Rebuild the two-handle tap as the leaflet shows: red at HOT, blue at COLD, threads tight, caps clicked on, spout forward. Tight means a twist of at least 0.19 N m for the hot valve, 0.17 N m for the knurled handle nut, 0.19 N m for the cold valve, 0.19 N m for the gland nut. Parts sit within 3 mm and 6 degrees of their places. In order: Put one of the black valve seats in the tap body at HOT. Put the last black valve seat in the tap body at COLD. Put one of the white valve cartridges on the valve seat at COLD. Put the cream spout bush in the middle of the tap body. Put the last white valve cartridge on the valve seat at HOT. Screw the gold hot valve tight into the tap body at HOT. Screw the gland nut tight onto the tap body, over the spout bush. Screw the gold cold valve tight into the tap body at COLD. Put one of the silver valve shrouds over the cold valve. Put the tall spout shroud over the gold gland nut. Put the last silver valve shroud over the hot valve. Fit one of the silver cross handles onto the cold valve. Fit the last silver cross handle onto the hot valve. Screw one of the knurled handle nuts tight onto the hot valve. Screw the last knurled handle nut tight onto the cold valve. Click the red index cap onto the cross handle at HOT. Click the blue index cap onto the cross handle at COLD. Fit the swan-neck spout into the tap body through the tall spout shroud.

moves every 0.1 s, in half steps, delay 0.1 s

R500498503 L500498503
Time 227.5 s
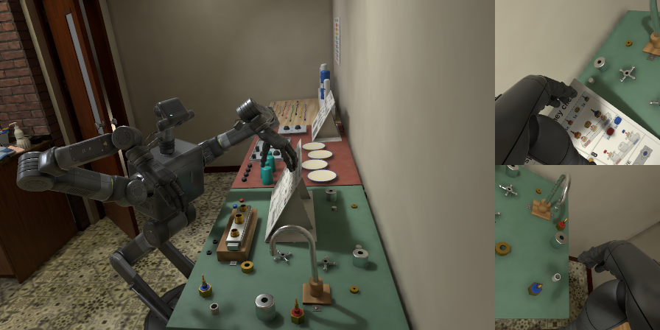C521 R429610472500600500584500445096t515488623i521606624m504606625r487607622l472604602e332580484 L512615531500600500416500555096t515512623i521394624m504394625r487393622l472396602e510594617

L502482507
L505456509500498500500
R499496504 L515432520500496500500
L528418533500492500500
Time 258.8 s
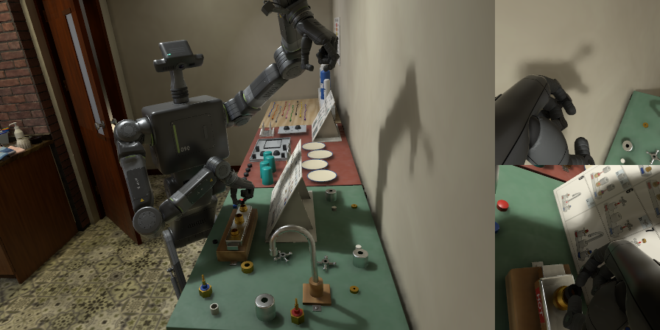C521 R477660555500600500575501566006t518532607i518560609m506545563r490542556l478542551e400640498 L542531479500600500432500573019t517477606i517429608m506457574r490460566l478461560e532529560

hold
hold
hold
R503498497
R505500494
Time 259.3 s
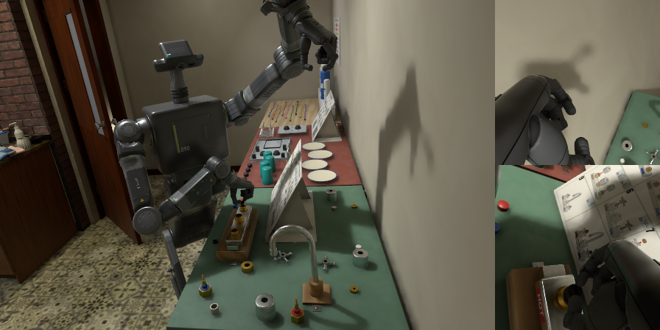C521 R477660555500600500575501566006t518532607i518560609m506545563r490542556l478542551e400640498 L542530479500600500432500573019t517477606i517429608m506457574r490460566l478461560e532528560

R504502495
R498504499
hold
hold
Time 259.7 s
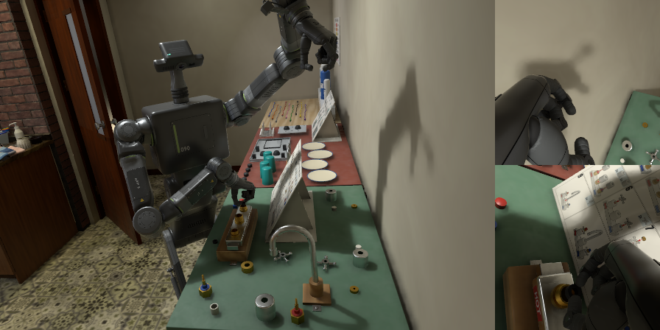C521 R477661554500600500575501566006t518532607i518560609m506545563r490542556l478542551e400640498 L542530479500600500432500573019t517477606i517429608m506457574r490460566l478461560e532528560

hold
R499500502
R499502502
R497504503
R496504502
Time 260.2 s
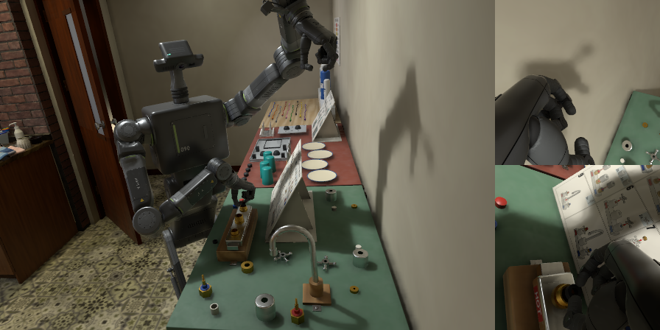C521 R478662555500600500575501566006t518532607i518560609m506545563r490542556l478542551e400640499 L542530479500600500432500573019t517477606i517429608m506457574r490460566l478461560e532528560

R497506500
R497506500
R497506500
R497498500
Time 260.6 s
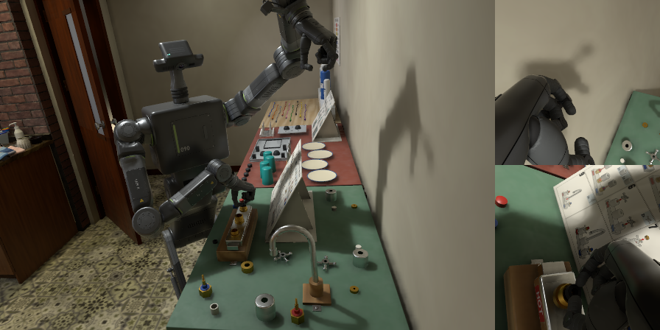C521 R478663555500600500575500566006t518532607i518560608m506545563r490542556l478542551e399640499 L542530479500600500432500573019t517477606i517429608m506457574r490460566l478461560e532528560

hold
hold
hold
hold
hold
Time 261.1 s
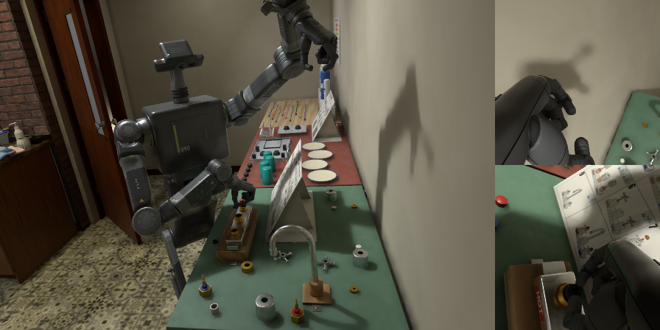C521 R477663555500600500575501566006t518532607i518560609m506545563r490542556l478542551e399640499 L542530479500600500432500573019t517477606i517429608m506457574r490460566l478461560e532528560

R496494502
R496492502
hold
hold
R497498500
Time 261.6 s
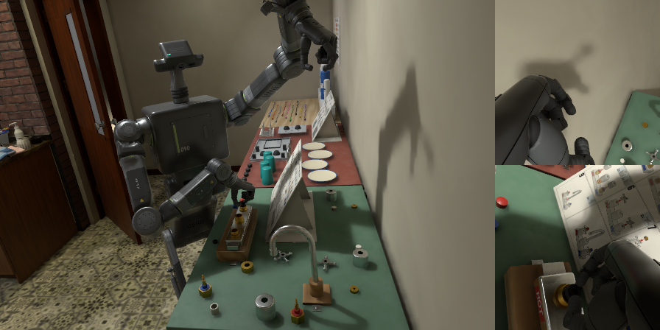C521 R477662555500600500575501566006t518532607i518560609m506545563r490542556l478542551e399640499 L542530479500600500432500573019t517477606i517429608m506457574r490460566l478461560e532528560

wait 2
R497500500
R497504500
R497506500
R497506500
R497506500
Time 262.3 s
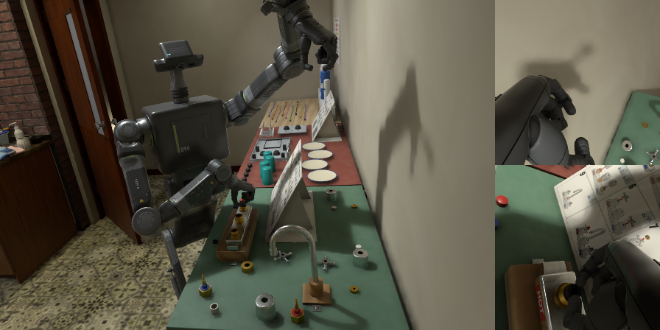C521 R477663555500600500575501566006t518532607i518560609m506545563r490542556l478542551e399640499 L542530479500600500432500573019t517477606i517429608m506457574r490460566l478461560e532528560

R497506500
R499504502
R497504503
R497498500
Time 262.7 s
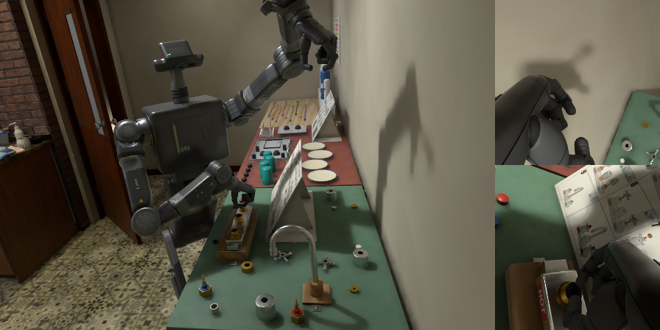C521 R477664555500600500575500566006t518532607i518560608m506545563r490542556l478542551e398641499 L542530479500600500432500573019t517477606i517429608m506457574r490460566l478461560e532528560

hold
hold
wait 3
R497498503t501505498i501495498r500501500
Rt500501500i500499500r500501500
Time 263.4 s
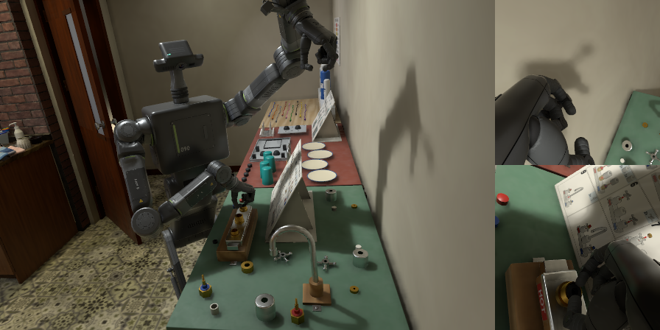C521 R477664554500600500575501566006t518532607i518560608m506545563r490542556l478542551e398641499 L542530479500600500432500573019t517477606i517429608m506457574r490460566l478461560e532528560

Rt500499500i500501500r500499500
Rt500498500i500502500r500499500
Rt500497501i500503500
Rt500497500i500503500
